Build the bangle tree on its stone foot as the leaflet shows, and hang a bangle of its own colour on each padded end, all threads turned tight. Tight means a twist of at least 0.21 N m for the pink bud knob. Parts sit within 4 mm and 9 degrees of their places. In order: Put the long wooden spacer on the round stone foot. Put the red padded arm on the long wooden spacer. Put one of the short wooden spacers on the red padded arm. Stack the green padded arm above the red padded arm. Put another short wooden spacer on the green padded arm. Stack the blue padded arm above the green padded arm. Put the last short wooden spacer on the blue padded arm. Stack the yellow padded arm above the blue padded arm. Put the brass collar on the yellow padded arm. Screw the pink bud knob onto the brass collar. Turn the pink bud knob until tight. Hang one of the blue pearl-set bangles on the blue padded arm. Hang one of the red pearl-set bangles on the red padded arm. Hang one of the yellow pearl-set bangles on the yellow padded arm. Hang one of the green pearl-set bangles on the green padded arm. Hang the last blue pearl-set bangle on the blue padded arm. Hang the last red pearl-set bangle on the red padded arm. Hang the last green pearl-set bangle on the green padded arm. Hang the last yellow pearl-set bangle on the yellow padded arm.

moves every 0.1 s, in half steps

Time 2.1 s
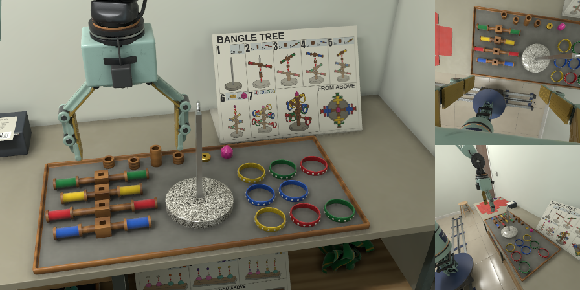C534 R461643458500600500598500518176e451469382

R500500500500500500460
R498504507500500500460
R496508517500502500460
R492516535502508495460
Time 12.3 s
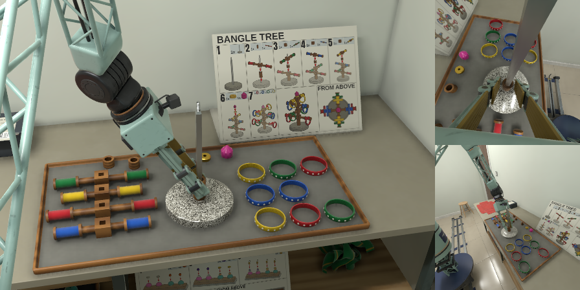C534 R491687490551585509519499402044e446508431

R500488500
R498474501
R486464497
R468466495
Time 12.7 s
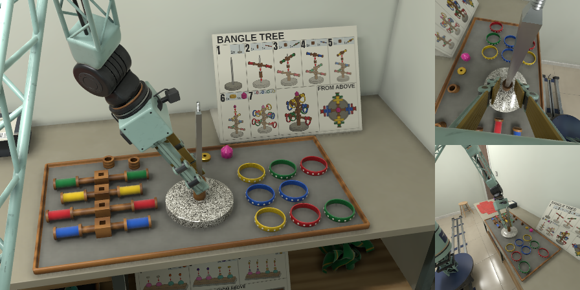C534 R490682489551585509519499402044e445505428

R438476489499498503500
R413488484499496503500
R398500478499494503500
R391508477
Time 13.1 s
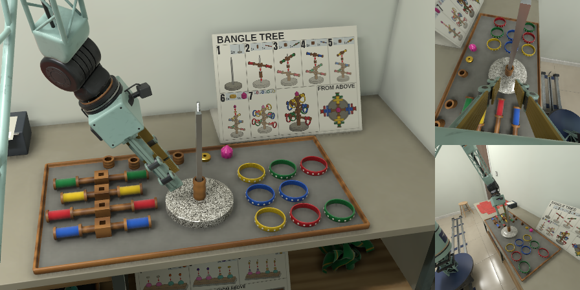C534 R473679486550586511522499402044e434501424

R392508479498498501500
R388508480500500500500
R389506482502504499500
R390506486501506497500
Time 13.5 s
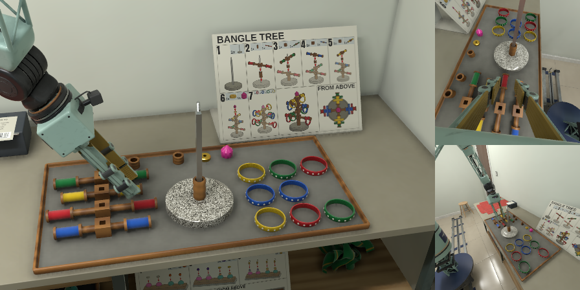C534 R450680482551585512522500402044e417501422

R403506492499506498500
R419508496
R446504499499502503500
R470502500
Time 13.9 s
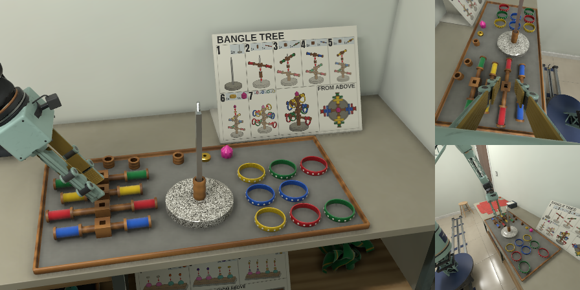C534 R434681480553584511519500402044e404504421

R487502500
R496502500
R498500501
hold
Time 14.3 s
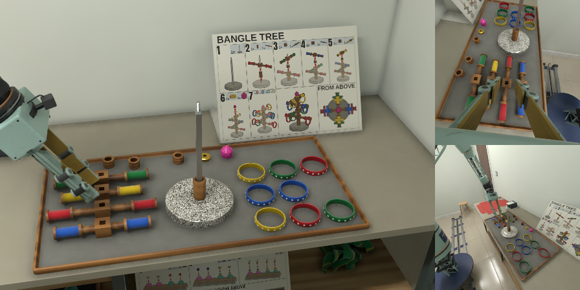C534 R431681480552585510519500402044e403504421

hold
hold
hold
R502508499
R504518500
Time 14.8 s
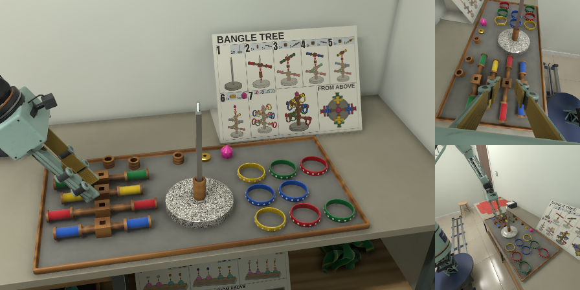C534 R431681480552585510519500402044e404504421

R510534503
R514546503
R516550503
R513544501
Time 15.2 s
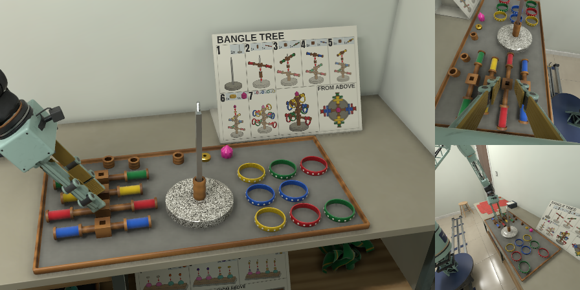C534 R433689481552585510519500402044e404510427

R510532503
R505520502501500502480
R503510501
hold
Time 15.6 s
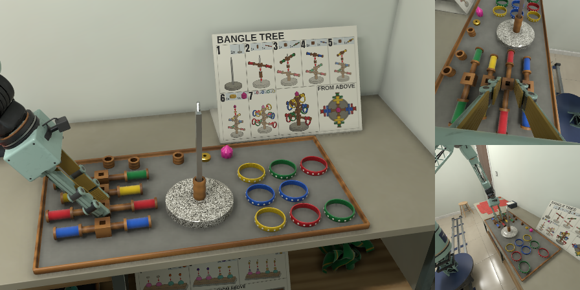C534 R435695481552585510519500402034e404514430

hold
hold
hold
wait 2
R500490500
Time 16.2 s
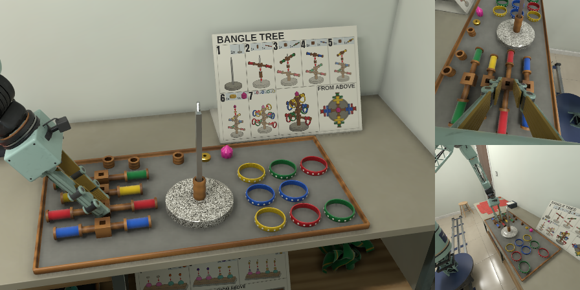C534 R435695481552585510519500402033e404514430

R500474500
R499446503
R500424506502500499500
R504404509504500499500
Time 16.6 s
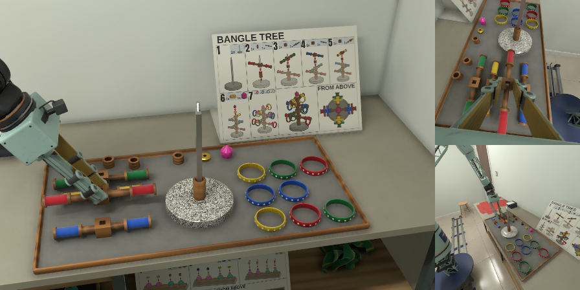C534 R435683482551585511519502402033e406506424

R506396515506500498500
R511394517507500495500
R518394519509500495500
R525396521509500495500
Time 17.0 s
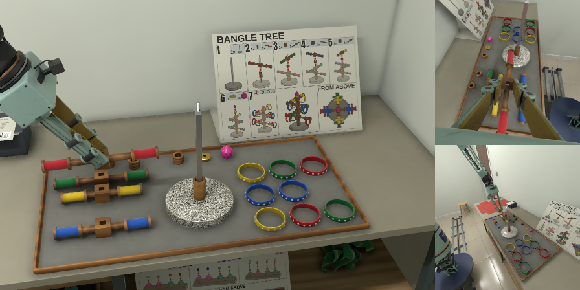C534 R438660486552584517520507402033e411492411

R530396518507500497500
R535400519
R542400516503502497500
R549404516
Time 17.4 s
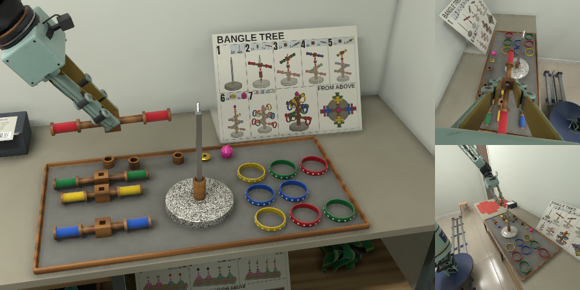C534 R444641489552583519520510402033e419481398

R556408513
R565414514499500496500
R574422509497500497500
R586436506495502498500
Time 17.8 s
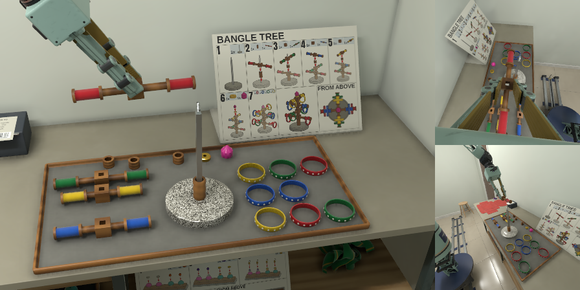C534 R460620492552583517520508402033e428474389

R596452500493502498500
R604480497491502499500
R602502492491502499500
R588518490493500498500
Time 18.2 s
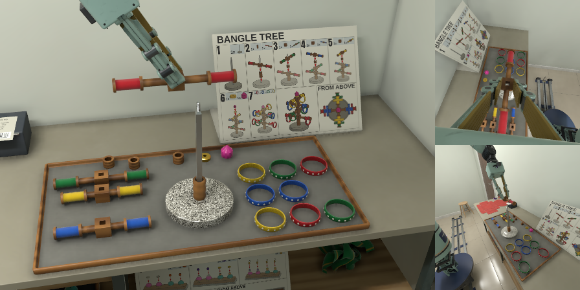C534 R482617491551585511518501402033e439472388

R570526489
R548522491
R526516495
R509506496499502498500
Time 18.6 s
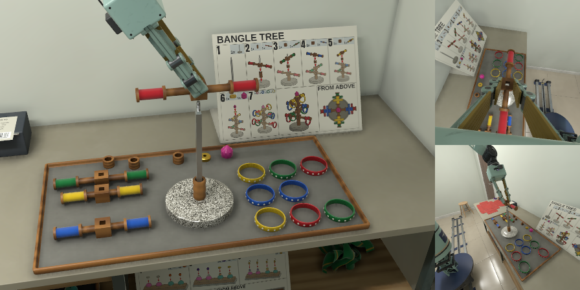C534 R491621490552585510519501402033e444474390

R502504499
hold
hold
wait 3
R499508498
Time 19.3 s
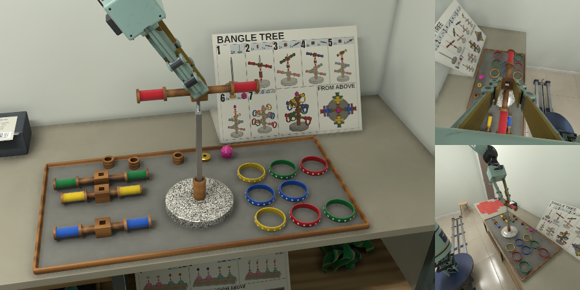C534 R491622490552585510518500402033e444474391

R499518498500498500500
R500528500
R500530500
R501532502
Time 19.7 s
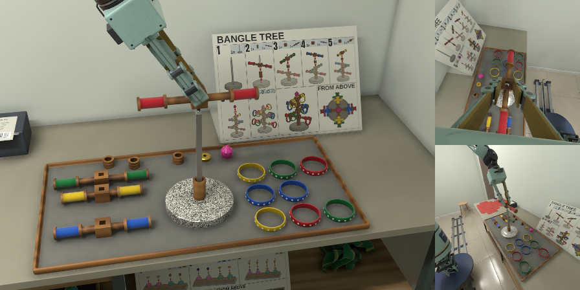C534 R491627489552585510519500402033e444476393

R500532500
R500534500
R500538500
R502554499
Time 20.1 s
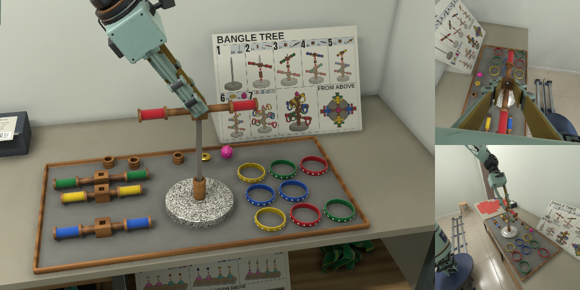C534 R491634489552585510519500402033e444479398

R500568500
R500574500
R500574500
R502574499
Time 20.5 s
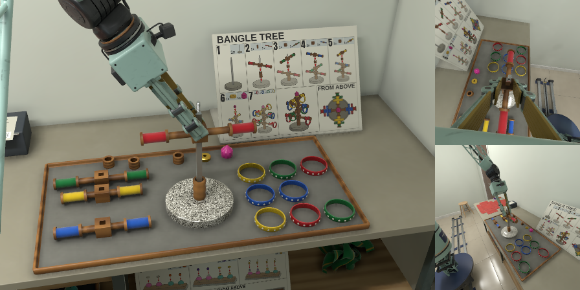C534 R491649489553584510518500402033e444486407

R502574499
R502574499
R500572500
R502570499
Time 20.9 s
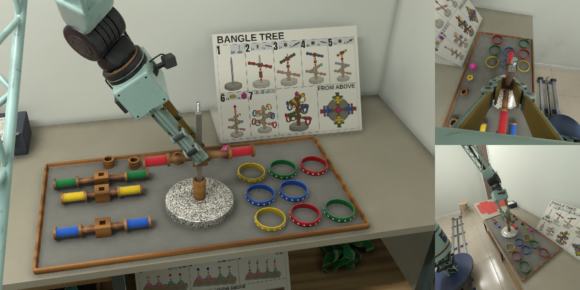C534 R491665490553585510519500402033e444494417

R502562499
R502544499
R502526499
R502510499
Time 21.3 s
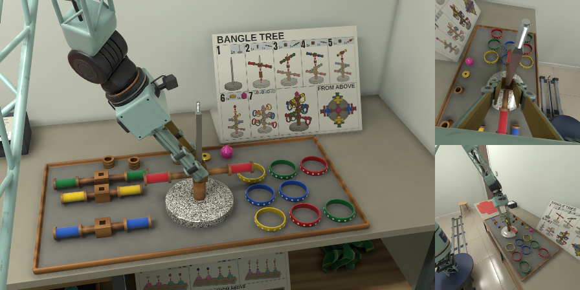C534 R491675489552585510519500402033e445500424

R502504499500500500511
hold
hold
hold
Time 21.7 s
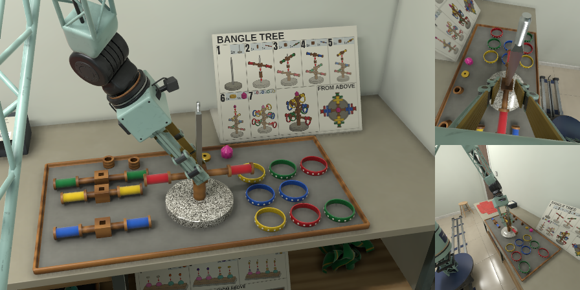C534 R491676489552585510519500402044e445501424

R498498501
hold
hold
hold
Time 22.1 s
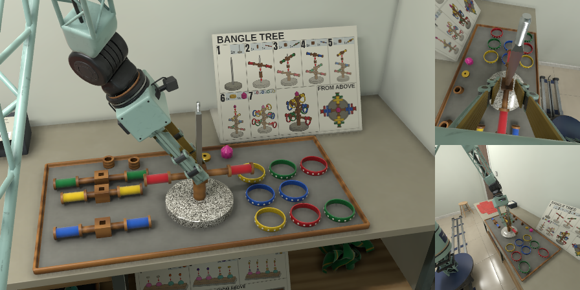C534 R491676489552585510519500402044e445500424

R500488500
R498476501
R484470497501500502500
R466472496501496504500
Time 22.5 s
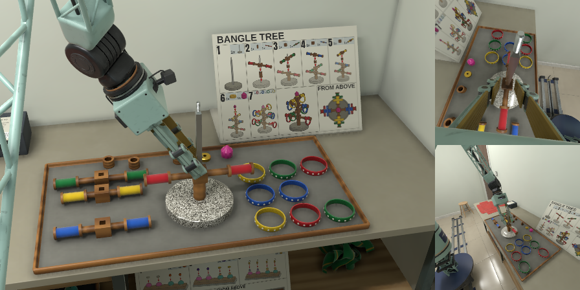C534 R489671489551585511519501402044e444498421

R436474494498488507500
R416474499498482511500
R414476515497478514500
R429478533497474516500
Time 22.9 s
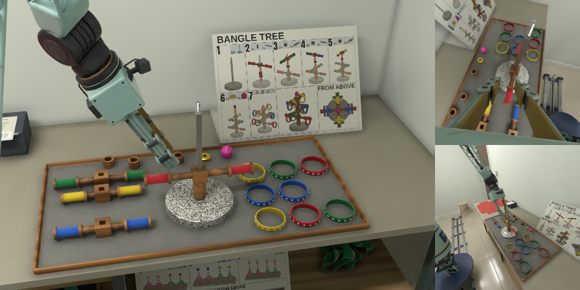C534 R472665491543589516533502406044e438491414

R456488559495472515500
R480498578494472513500
R502520597494468513500
R518534604495466510500
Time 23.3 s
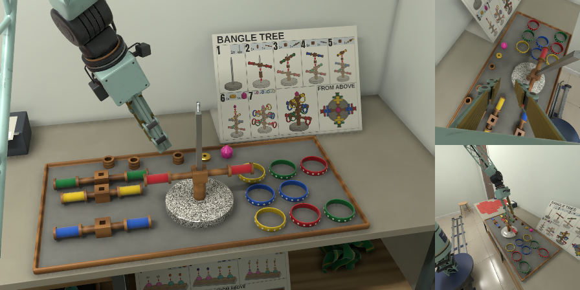C534 R469666507532593520552500415044e440494417

R528548603496468508500
R527560595498472505500
R525560578501482504500
R519554563
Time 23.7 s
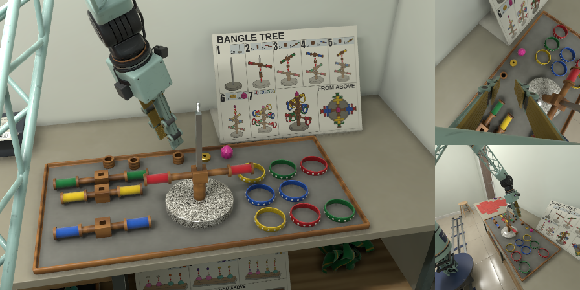C534 R473678526525595520565499424044e447507430

R512538543
R507524525
R506512511504498499500
R504506505
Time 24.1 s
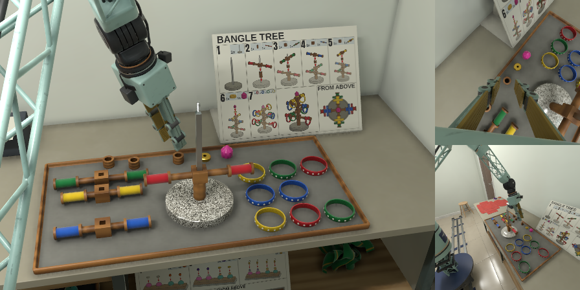C534 R474683530526594522566499425044e448514435

hold
hold
hold
hold
hold
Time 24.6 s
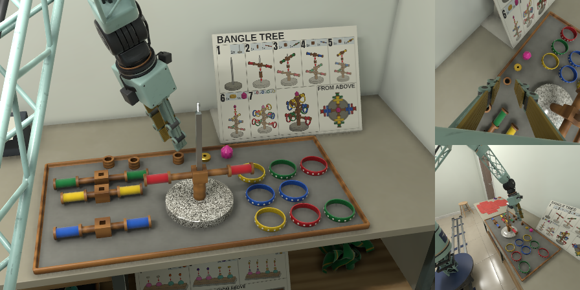C534 R474683530526594522566500425044e448514435

R503508501
R503518503
R506534504
R507546506
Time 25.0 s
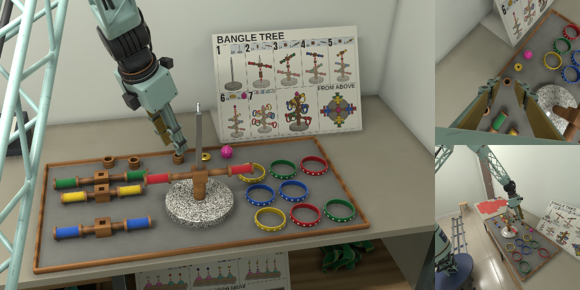C534 R475688531526594522566500425044e449516437

R507550506
R505546507
R503530503
R503522501502500499476
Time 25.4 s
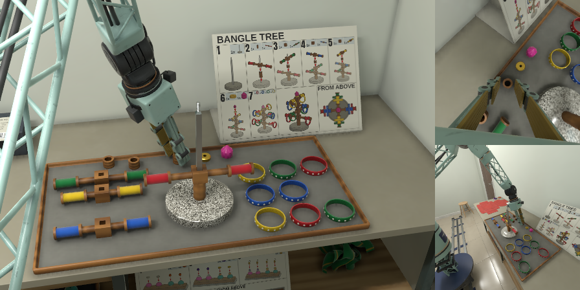C534 R476697532526594522566500425044e450523442

R503510501
hold
hold
hold
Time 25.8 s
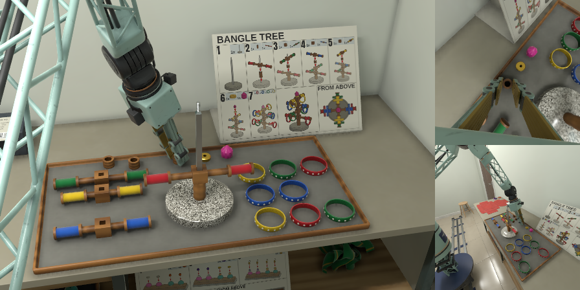C534 R477697532526594523566500425029e450524442

hold
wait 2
R500488500
R499472498
R498444494
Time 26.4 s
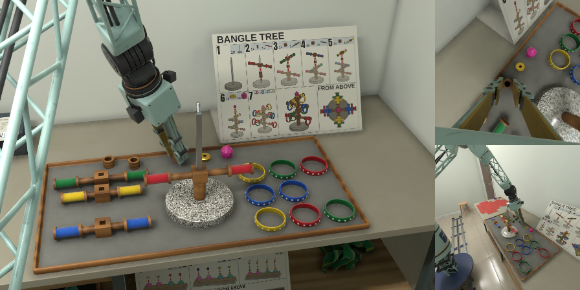C534 R477695532526594523566500425028e450522441

R496422491
R497402480
R498396471498504501500
R499394464496512501500
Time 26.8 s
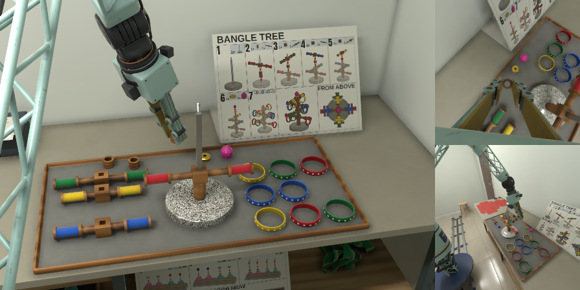C534 R476676528526594524565501424028e449508430

R502396459496522500500
R507398455493528498500
R510398452495532498500
R513400448496532500500
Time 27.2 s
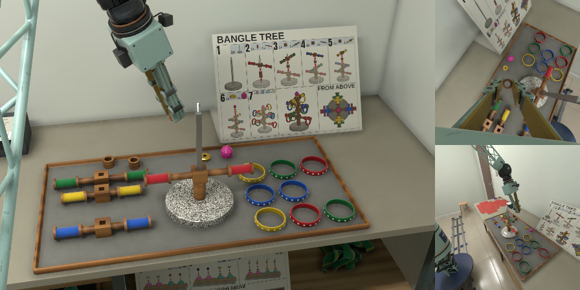C534 R477656521529594519553500415028e447494417

R518402444496532500500
R524408440497530499500
R528412438497528499500
R532418432497526499500
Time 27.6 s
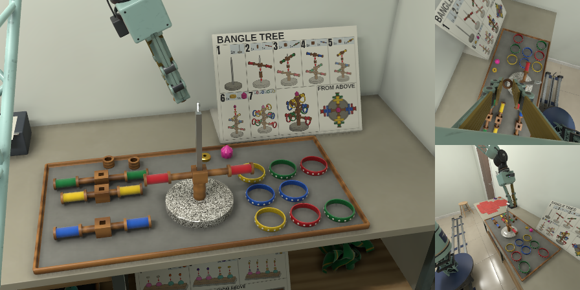C534 R482633507533594512532501405028e448482403

R538428430498524501500
R540454431498518501500
R537478439497510499500
R528498460
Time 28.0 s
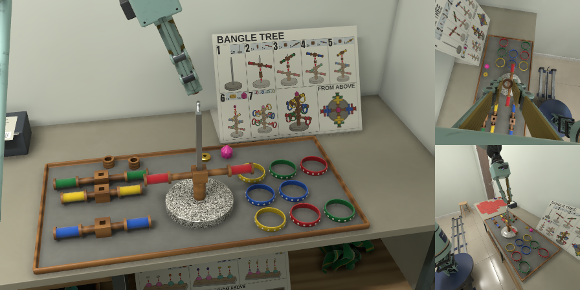C534 R488623494533594509521502402028e450474390

R517506477
R508508488497502499500
R504504494
hold
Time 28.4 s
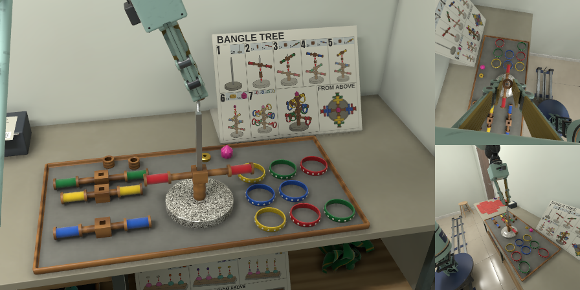C534 R492623490534594507519501402028e451474389

hold
hold
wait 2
R500510500
R498520501
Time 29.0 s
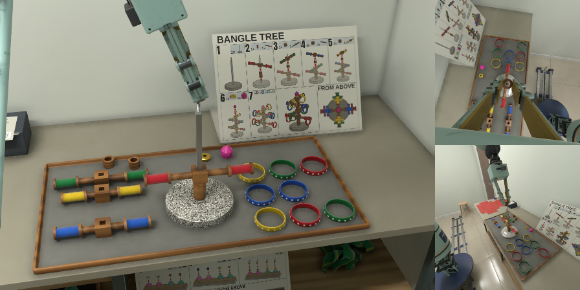C534 R492625489534594507519500402028e451474390

R499528503
R499530503
R500532500
R499534498
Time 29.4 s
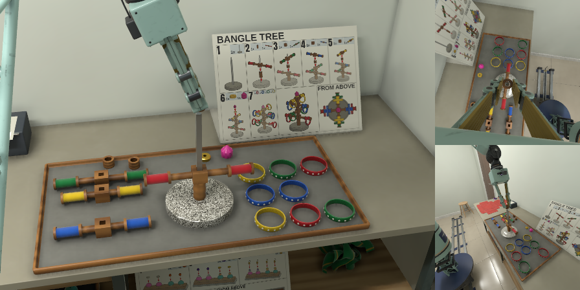C534 R491631490534594507519500402028e452476393

R499536498
R500542500
R501556502
R501568502
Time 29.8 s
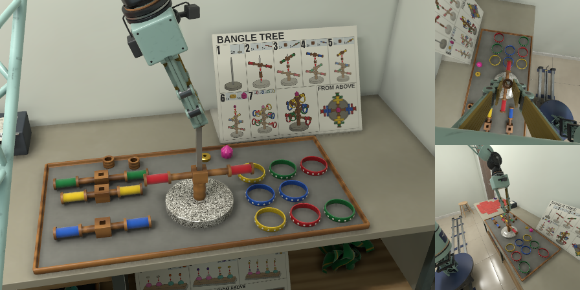C534 R491640490534594507519500402028e452480399

R500574500
R499574498
R500574500
R500574500501500502490
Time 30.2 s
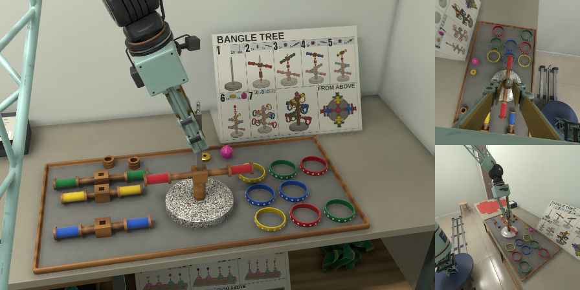C534 R492658490534594507519500402028e453487408

R500568500
R500560500
R499542498
R500524500
